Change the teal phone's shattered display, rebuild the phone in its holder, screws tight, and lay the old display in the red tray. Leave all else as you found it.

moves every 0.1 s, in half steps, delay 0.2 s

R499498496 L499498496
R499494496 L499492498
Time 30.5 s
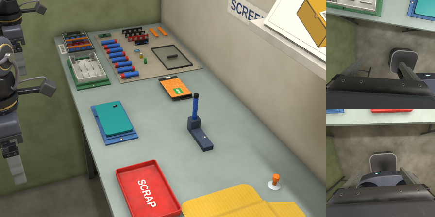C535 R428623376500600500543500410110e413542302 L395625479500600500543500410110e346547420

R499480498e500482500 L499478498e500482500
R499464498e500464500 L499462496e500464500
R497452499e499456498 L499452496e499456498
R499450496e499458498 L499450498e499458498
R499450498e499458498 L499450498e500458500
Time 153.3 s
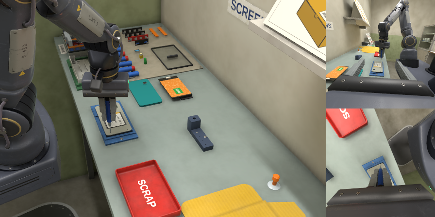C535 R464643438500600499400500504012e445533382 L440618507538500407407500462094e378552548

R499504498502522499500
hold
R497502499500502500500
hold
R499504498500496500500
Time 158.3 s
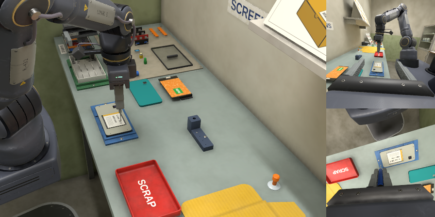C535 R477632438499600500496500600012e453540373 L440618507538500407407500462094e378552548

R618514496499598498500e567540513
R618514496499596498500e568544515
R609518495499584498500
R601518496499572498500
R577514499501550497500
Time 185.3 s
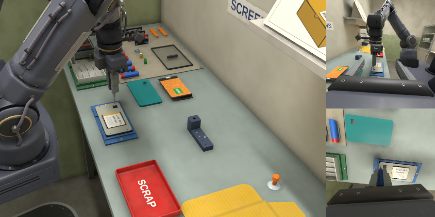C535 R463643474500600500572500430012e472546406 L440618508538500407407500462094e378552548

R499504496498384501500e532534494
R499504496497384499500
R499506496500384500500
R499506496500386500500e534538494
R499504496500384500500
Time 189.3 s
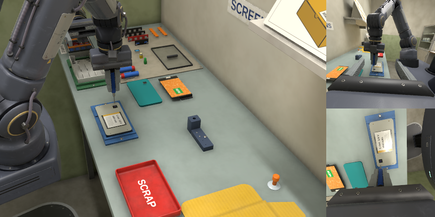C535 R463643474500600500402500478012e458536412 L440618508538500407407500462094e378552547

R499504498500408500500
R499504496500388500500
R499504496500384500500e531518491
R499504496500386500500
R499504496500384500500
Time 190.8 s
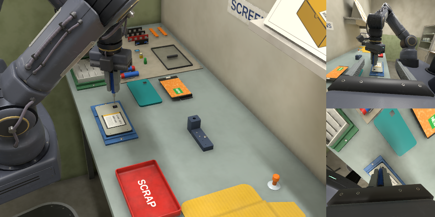C535 R463643474500600500600500498012e477550405 L440618508538500407407500462094e378552548

R499504498500386500500e533538496
R499504498498384501500
R499504498500386500500
R499504496500386500500e528540494
R499504496500386500500
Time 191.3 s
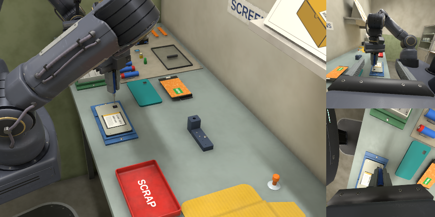C535 R463643474500600500550500587012e484558403 L440618507538500407407500462094e378552548

R499504498500394500500
R499504498500432500500e519530499
R499504498500474500500
hold
hold
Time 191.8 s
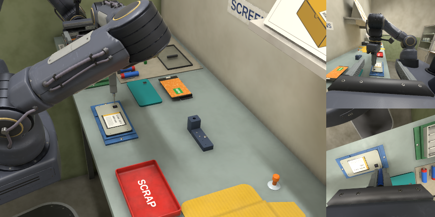C535 R463643474500600500480500598012e489566403 L440618507538500407407500462094e378552547

R499500498
R499496498500506500500
R499496498500546500500
R499496498500590500500
R499498498500608500500e479466501
R499498498500610500500
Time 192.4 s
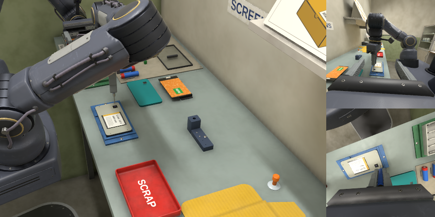C535 R463642474500600500505500600012e486561403 L440618507538500407407500462094e378552547

R499498498500612500500
R499498498500612500500e476470505
R497500499500614500500
R497500499500612500500
R499498498500614500500e474474505
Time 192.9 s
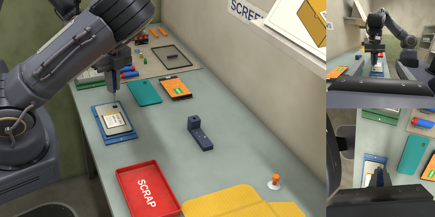C535 R463642474500600500589500545012e479553404 L440618507538500407407500462094e378552548

R499498498500610500500
R499498498500612500500
R497498499502612499500e475476507
R497498499502614499500
R499500498500612500500
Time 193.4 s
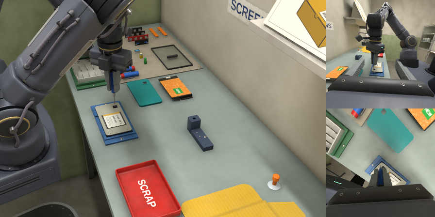C535 R463642474500600500582500443012e472545406 L440618507538500407407500462094e378552548

R499500498500612500500e478484510
R499498498500614500500
R499498498500612500500
R497498499500610500500
R497498499500614500500e480488510
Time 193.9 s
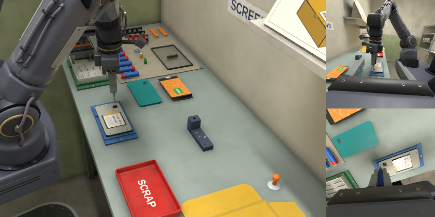C535 R463642474500600500490500401012e465540409 L440618507538500407407500462094e378552548

R499498498500612500500
R501500497500612500500
R499500498502604499500
R497502499502564499500
R497506499500514500500
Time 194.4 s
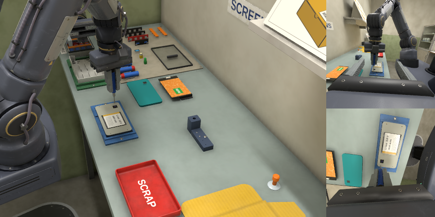C535 R463642474500600500408500461012e458536412 L440618507538500407407500462094e378552548

R499506498498456501500e519510499
R499504498500410500500
R499504496500390500500
R499504496500386500500
R499504496500384500500e533520490
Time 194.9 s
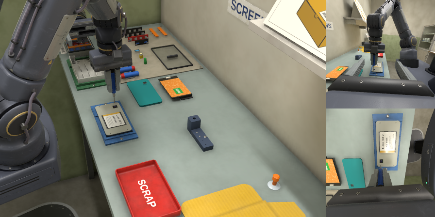C535 R463643474500600500421500439012e461538411 L440618507538500407407500462094e378552548

R499504496500386500500
R499504496500386500500
R499504496498384501500
R499504498498384501500e533526492
R499504496500386500500
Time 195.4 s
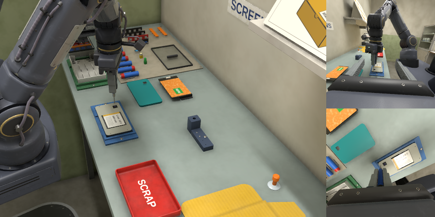C535 R463643474500600501516500401012e468542408 L440618507538500407407500462094e378552548

R499504496500384500500
R499504496500384500500e534530494
R499504496498384501500
R499504496498386501500
R499504496500384500500e532536494
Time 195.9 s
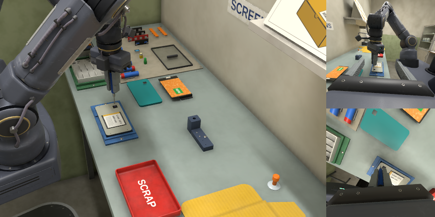C535 R463643474500600501594500466012e475548405 L440618507538500407407500462094e378552548

R499504496500384500500
R499504496498386501500
R499504498498386501500e533540496
R499504496500384500500
R500504496500384500500
